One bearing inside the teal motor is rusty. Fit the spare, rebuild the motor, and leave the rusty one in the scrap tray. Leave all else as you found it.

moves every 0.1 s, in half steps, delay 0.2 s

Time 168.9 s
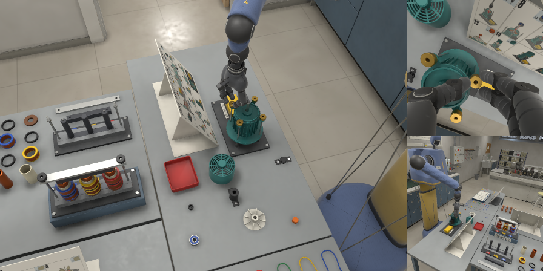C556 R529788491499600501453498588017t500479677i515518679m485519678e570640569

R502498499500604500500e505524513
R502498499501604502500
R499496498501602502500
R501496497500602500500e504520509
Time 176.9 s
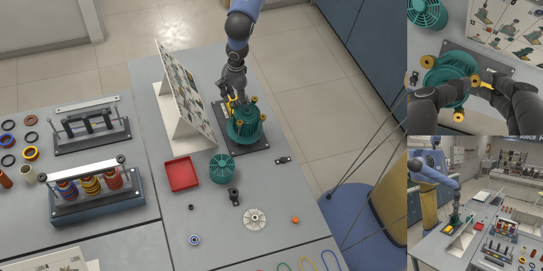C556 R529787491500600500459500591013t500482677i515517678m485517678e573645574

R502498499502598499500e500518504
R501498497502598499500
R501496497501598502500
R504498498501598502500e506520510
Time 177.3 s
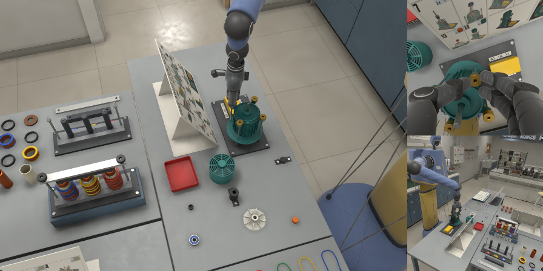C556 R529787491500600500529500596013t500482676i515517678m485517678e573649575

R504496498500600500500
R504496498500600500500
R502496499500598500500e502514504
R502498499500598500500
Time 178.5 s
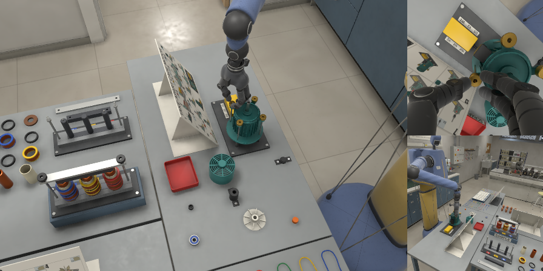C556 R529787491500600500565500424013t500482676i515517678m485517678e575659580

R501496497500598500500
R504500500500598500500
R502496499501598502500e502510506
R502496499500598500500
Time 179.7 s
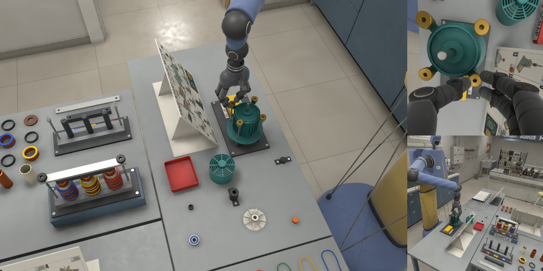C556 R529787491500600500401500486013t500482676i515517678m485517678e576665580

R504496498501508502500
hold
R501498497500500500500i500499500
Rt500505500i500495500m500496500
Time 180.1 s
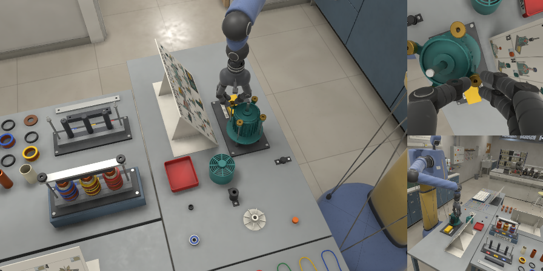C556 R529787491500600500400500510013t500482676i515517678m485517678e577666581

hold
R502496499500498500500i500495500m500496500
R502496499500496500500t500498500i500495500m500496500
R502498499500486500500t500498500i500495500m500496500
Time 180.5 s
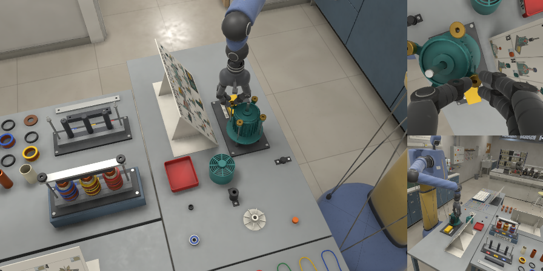C556 R529788491500600500400500510007t500484677i515513678m485514678e577666581

R502498499500470500500i500495500m500496500
R502498499500446500500t500499500m500495500e500492500
R504498498500422500500t500503499i500498499m500499500
R506498498500408500500t500507497i500495497m500497498
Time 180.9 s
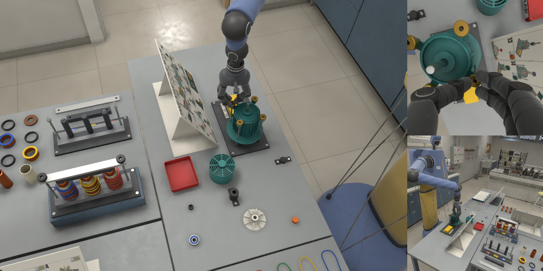C556 R528788491500600500400500494004t500483677i515509679m485510678e576665581

R504498498500402500500t500511496i500491496m500495497e497490497
R504498498500402500500t500510496i500490495
R504496498500402500500e497488497
R504496498500402500500
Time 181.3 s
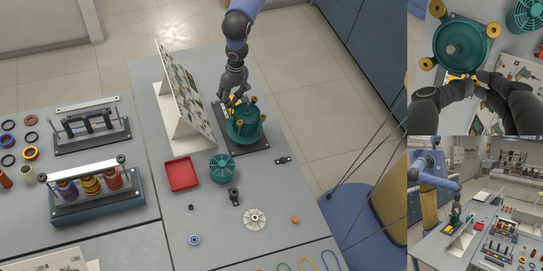C556 R528788491500600500425500433000t500488675i515510679m485508677e576662580

R504498498500400500500e497488499
R504498500500400500500
R504498500500402500500e499490498
R503498501500402500500
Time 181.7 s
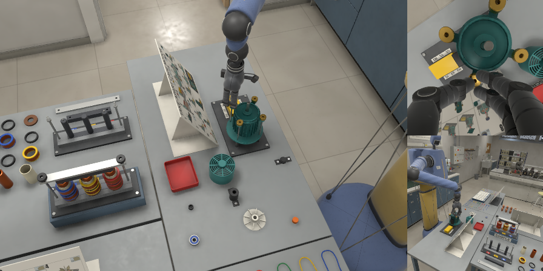C556 R528787491500600500487500401000t500488675i515511679m485508677e575660579

R503496501500402500500e497488497
R503498501500402500500
R502498499500402500500e494484491
R502498499500402500500
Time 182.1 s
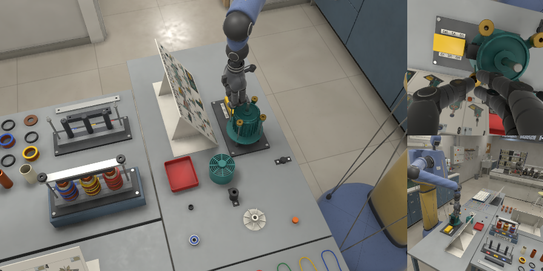C556 R529787491500600500556500417000t500488675i515511679m485509677e575657579

R502498499500402500500
R503498501500402500500e498488496
R503498501500402500500
R502498499500402500500e494484491
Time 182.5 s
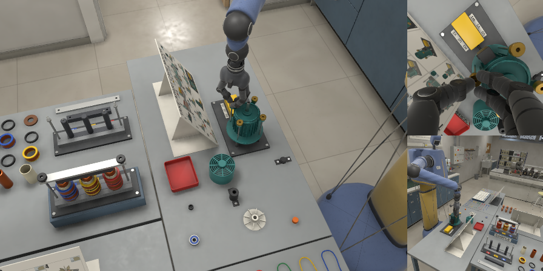C556 R529787491500600500596500473000t500488675i515511679m485509677e574654577

R500498500500402500500
R500498500501400502500
R500498500501400502500e498486494
R500498500500400500500
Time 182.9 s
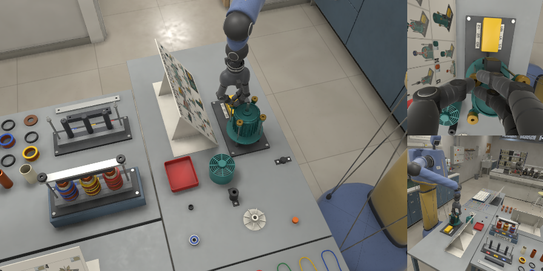C556 R529787491500600500590500543000t500489675i515511679m485509677e573651576

R500498500500400500500
R500498500500402500500e494484491
R499498498501404502500
R499498498501404502500e493482488
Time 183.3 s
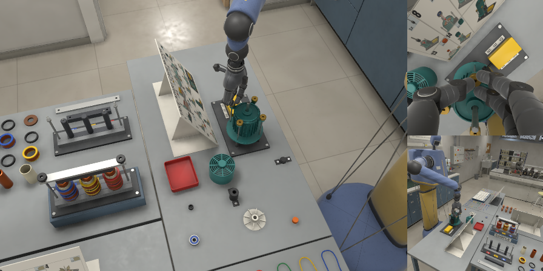C556 R529787491500600500539500592000t500488675i515511679m485509677e573647574

R499498498498400501500
R499498498500400500500e496482491
R501498497500400500500
R500498496500400500500e495478489
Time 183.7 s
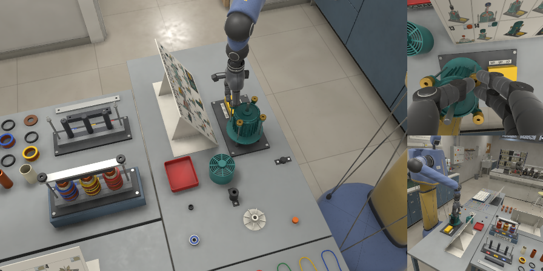C556 R529787492500600500469500595000t500488675i515511679m485508677e572643572

R501498497498420501500
R501498497501460502500
R503498497501488502500
hold
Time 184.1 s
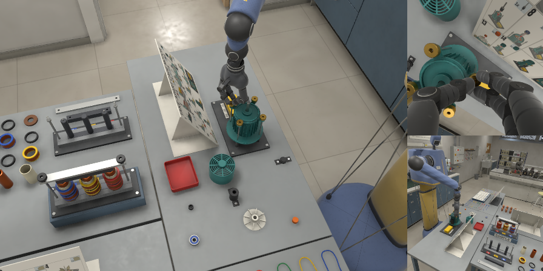C556 R529787492500600500420501560000t500488675i515511679m485508677e571639570

hold
R503496497500504500500t500505498i500491496m500496498
R502496495500508500500t500501500i500497498m500501499e502524510
R502494495500520500500t500496501i500504499m500506500e507548523
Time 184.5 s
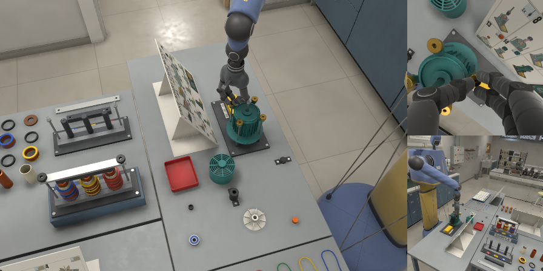C556 R529787492500600500419500558000t500488675i515511679m485508677e571639570

R501494497501538502500t500494502i500506500m500508501e513558531
R501496497501564502500t500493502i500507500m500508501
R502496499500586500500t500496501i500504500m500505501
R503494497500598500500m500502500
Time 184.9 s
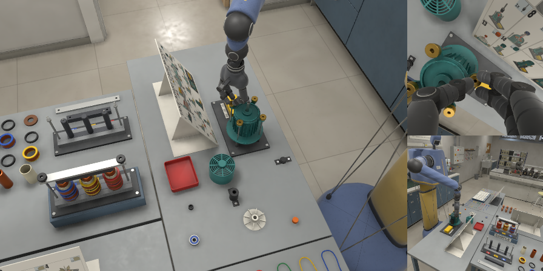C556 R529787491500600500432500573007t500484676i515514678m485514678e573648575

R504496498501600502500
R504498498501600502500e502516506
R502498499500598500500
R501496497500600500500
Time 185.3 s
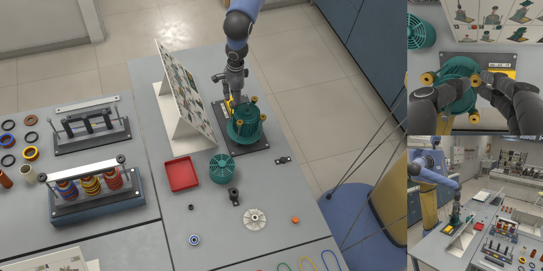C556 R529787491500600500494500600013t500482677i515517678m485517678e574652577

R504500500500598500500
R502496499501598502500e504518505
R504498498500598500500
R503496497500600500500e501514502
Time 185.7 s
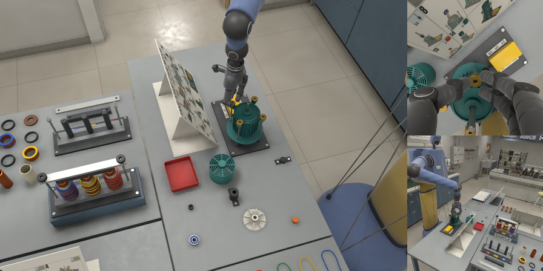C556 R529787491500600500562500579013t500482677i515517678m485517678e575656578

R504496498502600499500
R501496497502596499500e499498498
R504500498500592500500
R501494497501592502500
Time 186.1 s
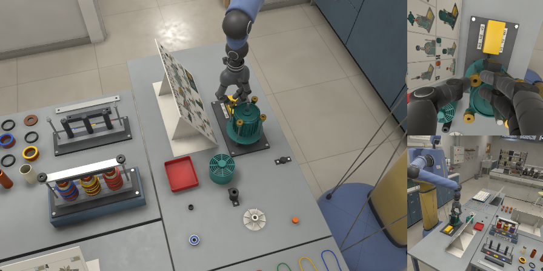C556 R529787491500600500598500518013t500482677i515517678m485517678e575657578

R502494499500594500500e503512503
R504500500502598499500
R502498499500598500500
R503498497500600500500
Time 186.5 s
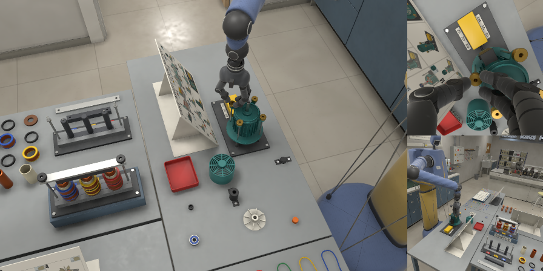C556 R528787491500600500588500453013t500482677i515517678m485517678e575659579

R502496499500600500500
R504496498502600499500e497504499
R504498498502600499500
R503496497501598502500
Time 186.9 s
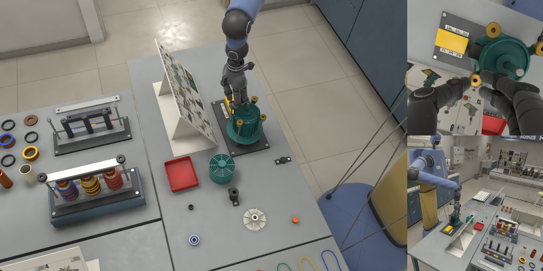C556 R528787492500600500535500406013t500482677i515517678m485517678e576662580

R504498498501600502500e504516505
R504498498500600500500
R501496497500598500500
R504498498500598500500e504514505
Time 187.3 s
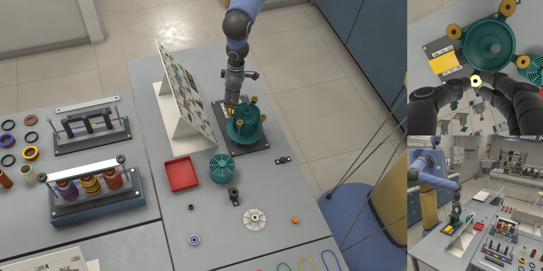C556 R529787491500600500464500407013t500482677i515517678m485517678e576664581

R501496497500598500500
R504498498500600500500
R504500498500600500500e503514503
R504500498500600500500
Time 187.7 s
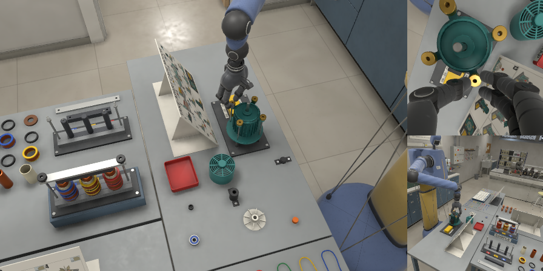C556 R528787491500600500412500453013t500482677i515517678m485517678e577667581

R502498499500574500500
R502498499500534500500
hold
hold
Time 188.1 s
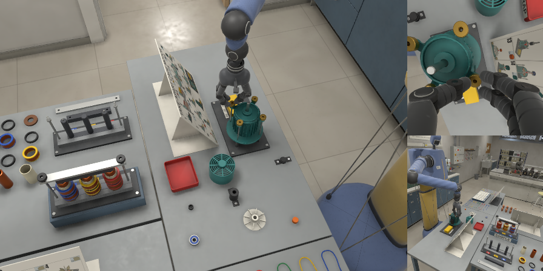C556 R529787491500600499401500511013t500482677i515517678m485517678e578669582

Rt500501500
Rt500505500i500496500m500496500
hold
R504498498503498501500t500500499i500496500m500496500
R502498499503492501500t500498499i500496500m500496500
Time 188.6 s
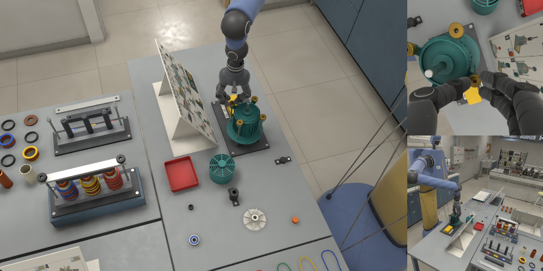C556 R528787491500600499401500512010t500483677i515516678m485516678e578669582

R501498497500480500500t500498500i500496500m500496500e497494497
R501496497500464500500i500496500m500496500
R504496498500436500500i500495500m500495500
R504496498500414500500t500501500i500499500m500499500
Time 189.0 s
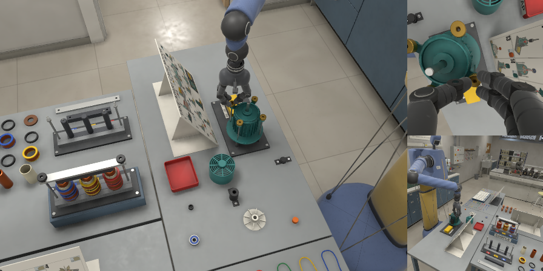C556 R528788491500600500400500502006t500483676i515511678m485511678e577668581

R504498498500402500500t500506498i500497499m500497499e500492500
R504498498500402500500t500509496i500494497m500495497
R502496499500402500500t500510496i500492496m500493497e496488495
R504498498500402500500
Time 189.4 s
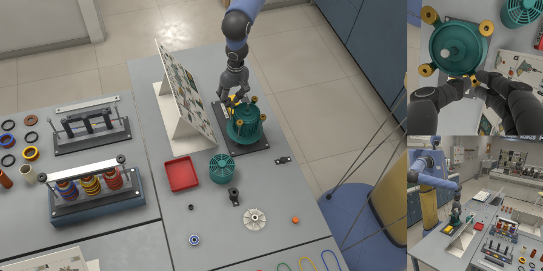C556 R528787491500600500418500443001t500485676i515510678m485508678e577666581

R504498498500402500500e500490500
R504498500500400500500
R504498500500400500500e497486497
R503498501500400500500
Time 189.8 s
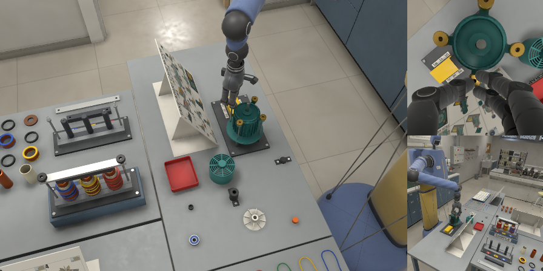C556 R528787491500600500474500403000t500488675i515510678m485507677e576664580

R503498501500400500500
R503498501502402499500
R503498501502402499500e494488496
R501498502500402500500
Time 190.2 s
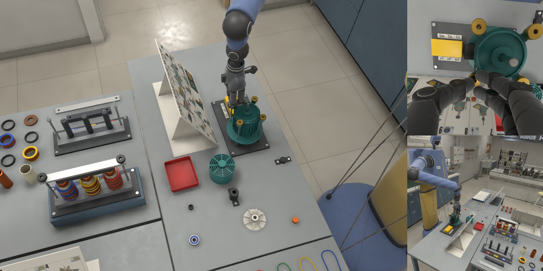C556 R529787491500600499545500411000t500488675i515510678m485507677e576661580

R501498502500404500500
R501498502500402500500e498488494
R501498502501400502500
R500498500501402502500
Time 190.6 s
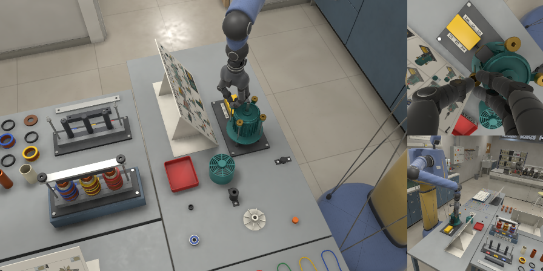C556 R529787491500600500592500462000t500488675i515510678m485507677e575658579

R500498500500402500500e496488495
R500498500500402500500
R500498500501402502500e494482491
R500498500501402502500
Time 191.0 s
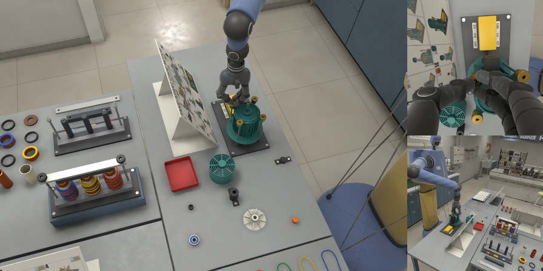C556 R529787491501600499595500532000t500488675i515510678m485507677e575655578

R497498499501402502500
R497498499500402500500e495488493
R499498498500404500500
R499498498499402503500e497484493
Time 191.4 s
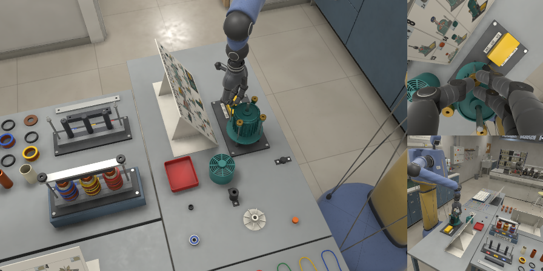C556 R529787491500600500550500587000t500488675i515510678m485507677e574652576

R499498498499402503500
R499498498498402501500
R498498496500400500500e494486490
R500498496500402500500
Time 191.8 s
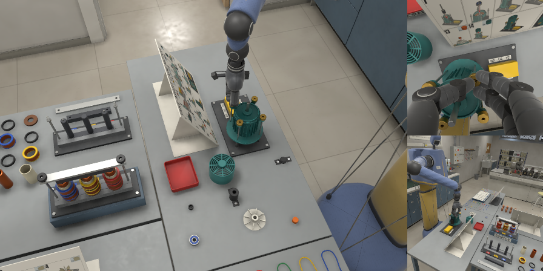C556 R529787492500600500481500598000t500488675i515510678m485507677e573649575

R500498496498404501500
R500498496498432501500
hold
hold
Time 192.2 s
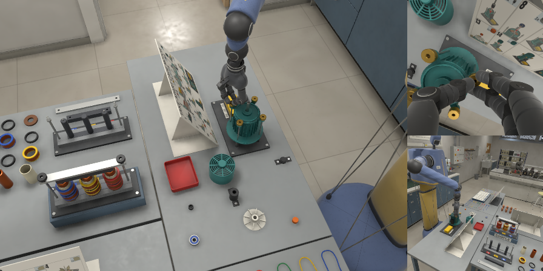C556 R529787492500600500423500564000t500488675i515510678m485507677e572645574

hold
R502496495t500505498i500493497m500496498
R502496495501508502500t500500499i500499498m500502499e502516506
R502494495501522502500t500493501i500507499m500510500e509530516
R500494496498538501500t500490502i500511500m500513501
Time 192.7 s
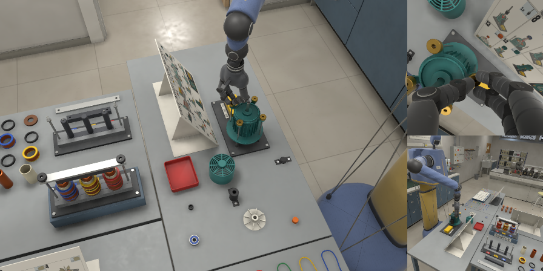C556 R529787492500600500420500560000t500488675i515510678m485507677e572646574

R503498497498564501500t500490502m500512501
R504504498500588500500t500495501m500507501
R504506498502598499500e500524504
R501502497502600499500
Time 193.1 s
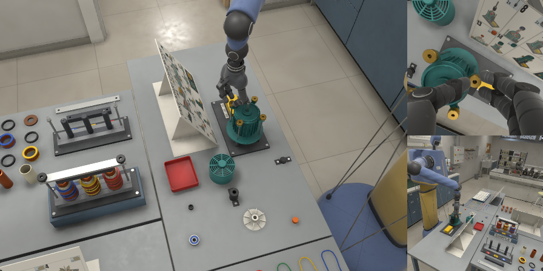C556 R528787491500600500445500583018t500479676i515520678m485520678e574651576

R501498497501598502500e502514504
R502498499501600502500
R502496499501598502500
R502496499500600500500e504518505
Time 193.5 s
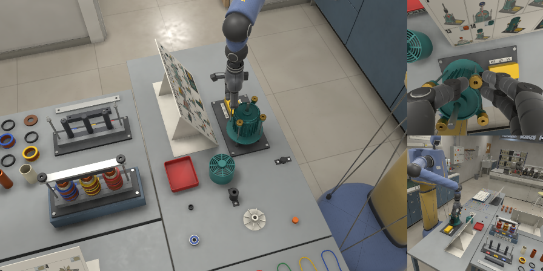C556 R528788491500600500514500599021t500478676i515521678m485521678e574654577

R504498498502600499500
R501496497502598499500
R501496497500594500500e501510502
R502498499500592500500e500498500
